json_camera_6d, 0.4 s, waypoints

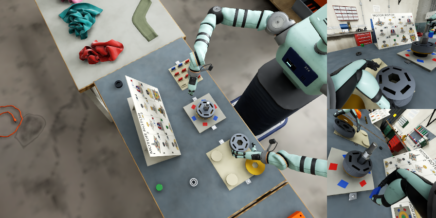R 156 -95 1267, 4 34 94, -29 91 -31, 12, tips 13 21 104, 13 55 105, 5 37 55. L 417 204 1219, -19 -30 93, 94 -34 8, 81, tips 13 19 99, 18 -98 99, 3 -98 100. Base. Camera 1279, -4 -34 -94
{"right": {"position": [0.156, -0.095, 1.267], "rotation": [0.957, 0.258, -0.131, -0.287, 0.906, -0.311], "gripper": 0.012, "thumb": [0.013, 0.021, 0.104], "index": [0.013, 0.055, 0.105], "middle": [0.005, 0.037, 0.055]}, "left": {"position": [0.417, 0.204, 1.219], "rotation": [-0.289, -0.892, -0.348, 0.938, -0.336, 0.084], "gripper": 0.081, "thumb": [0.013, 0.019, 0.099], "index": [0.018, -0.098, 0.099], "middle": [0.003, -0.098, 0.100]}, "base": [0.000, 0.000, 0.000]}

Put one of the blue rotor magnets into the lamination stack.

{"right": {"position": [0.182, -0.039, 1.237], "rotation": [0.979, -0.199, 0.036, 0.199, 0.917, -0.344], "gripper": 0.000, "thumb": [0.014, 0.032, 0.101], "index": [0.014, 0.043, 0.102], "middle": [0.005, 0.038, 0.053]}, "left": {"position": [0.417, 0.204, 1.219], "rotation": [-0.293, -0.890, -0.351, 0.936, -0.342, 0.085], "gripper": 0.081, "thumb": [0.013, 0.020, 0.099], "index": [0.018, -0.098, 0.099], "middle": [0.003, -0.099, 0.100]}, "base": [0.000, 0.000, 0.000]}
